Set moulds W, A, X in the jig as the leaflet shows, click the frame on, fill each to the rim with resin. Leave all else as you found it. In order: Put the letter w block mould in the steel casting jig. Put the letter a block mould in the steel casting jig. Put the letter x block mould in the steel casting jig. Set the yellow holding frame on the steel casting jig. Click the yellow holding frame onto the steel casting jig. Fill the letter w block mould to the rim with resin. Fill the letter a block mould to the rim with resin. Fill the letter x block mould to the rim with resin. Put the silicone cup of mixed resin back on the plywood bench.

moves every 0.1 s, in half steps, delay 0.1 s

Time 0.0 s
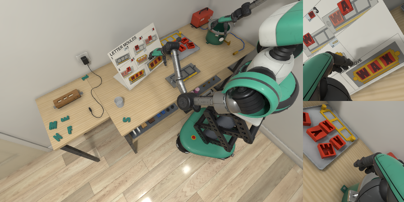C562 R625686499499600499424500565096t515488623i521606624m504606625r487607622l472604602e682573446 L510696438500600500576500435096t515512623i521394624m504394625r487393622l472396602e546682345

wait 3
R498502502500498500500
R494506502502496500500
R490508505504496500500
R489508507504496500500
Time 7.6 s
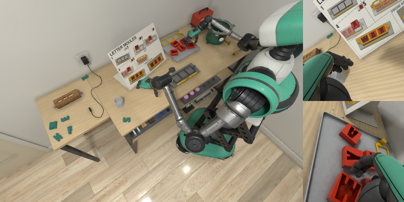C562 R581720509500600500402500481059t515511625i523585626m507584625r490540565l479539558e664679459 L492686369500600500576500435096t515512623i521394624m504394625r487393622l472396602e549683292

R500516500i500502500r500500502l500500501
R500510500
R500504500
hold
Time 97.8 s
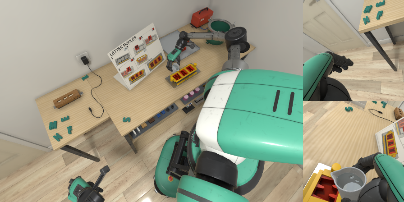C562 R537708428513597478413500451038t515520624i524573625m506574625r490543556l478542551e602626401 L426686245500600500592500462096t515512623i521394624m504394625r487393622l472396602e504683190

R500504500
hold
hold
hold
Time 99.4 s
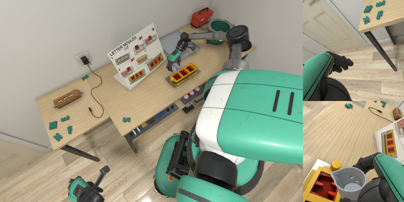C562 R537709428511598481413500451038t515520624i524573625m506574625r490543556l478542551e603624401 L426686245500600500592500462096t515512623i521394624m504394625r487393622l472396602e503683190

hold
hold
hold
hold
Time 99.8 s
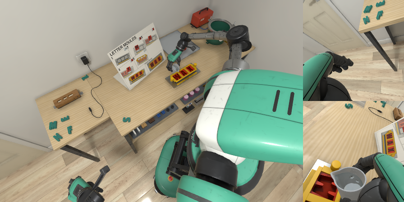C562 R537709428511598481413500451038t515520624i524573625m506574625r490543556l478542551e603624401 L426686245500600500592500462096t515512623i521394624m504394625r487393622l472396602e503683190

hold
hold
hold
hold
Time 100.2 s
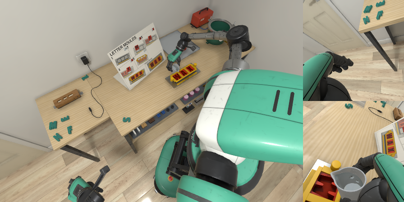C562 R537709428511598481413500451038t515520624i524573625m506574625r490543556l478542551e603624401 L426686245500600500592500462096t515512623i521394624m504394625r487393622l472396602e503683190

hold
R500496500508500505500
R500494500515500509500
R500494498519500512500
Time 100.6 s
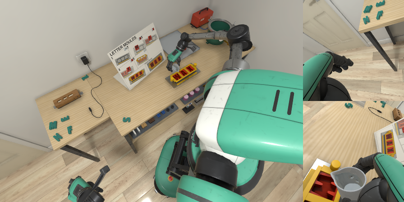C562 R537709429509598485413500451038t515520624i524573625m506574625r490543556l478542551e603623400 L426686245500600500592500462096t515512623i521394624m504394625r487393622l472396602e503683190

R502496496519500512500
R502496498519500510500
R502498498517500509500e517482489
R500498498515500509500
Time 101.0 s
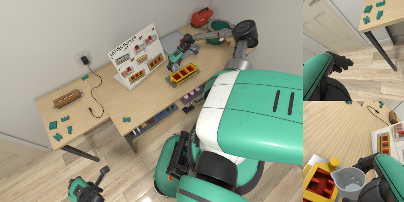C562 R537708429501600498413500451038t515520624i524573625m506574625r490543556l478542551e606616398 L426686245500600500592500462096t515512623i521394624m504394625r487393622l472396602e503683190

R502498498515500509500
R502498498515500509500e519490488
R502500496515498509500
R502500496511498507500
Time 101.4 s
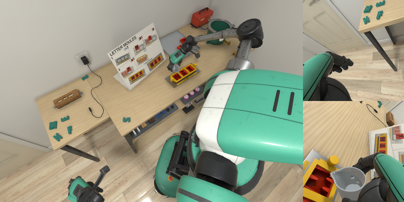C562 R537708429495600508413499451038t515520624i524573625m506574625r490543556l478542551e610613395 L426686245500600500592500462096t515512623i521394624m504394625r487393622l472396602e504683190

R502500498506500503500e513502493
R500498500506500503500e513504493
Re512506495
R502498498504500502500
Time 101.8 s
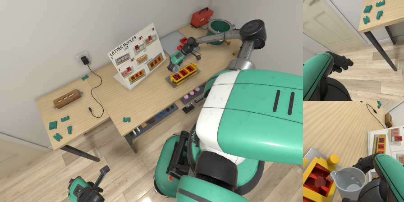C562 R537708429491599513413499450038t515520624i524573625m506574625r490543556l478542551e613613394 L426687245500600500592500462096t515512623i521394624m504394625r487393622l472396602e504683190

hold
R502500500504500502500e510506495
R502500500504500502500e512510495
R500500498504500502500e512508495
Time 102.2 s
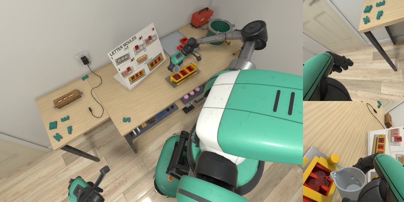C562 R537708429490598516413500450038t515520624i524573625m506574625r490543556l478542551e615614393 L426687245500600500592500462096t515512623i521394624m504394625r487393622l472396602e504683190

R500498498502500502500e510504495
R500500498502500502500e510504495
R502500500504500504500e510506495
Re510504495
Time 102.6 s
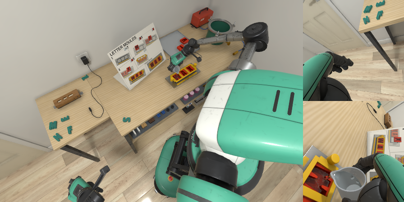C562 R537708428489598518413499450038t515520624i524573625m506574625r490543556l478542551e617615392 L426686245500600500592500462096t515512623i521394624m504394625r487393622l472396602e503683190

R500498500504500502500
hold
R500500498502500502500
hold
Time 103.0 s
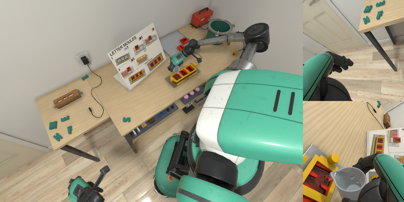C562 R537708428488597520413500450038t515520624i524573625m506574625r490543556l478542551e618615392 L426686245500600500592500462096t515512623i521394624m504394625r487393622l472396602e504683190

hold
hold
hold
hold
